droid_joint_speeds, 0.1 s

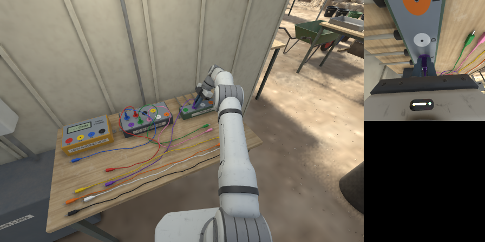R joints 9 71 41 27 84 -124, 766 -16 71, -15 47 -87, -95 -31 -1, 12. Torso joints 500. Base. Camera 4 142 732, 69 -7 -72, -9 -100 0

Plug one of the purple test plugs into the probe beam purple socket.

[-0.01, 0.03, -0.07, -0.02, 0.06, 0.04, 0.78, 0.001, 0.000, 0.000, 0.00]
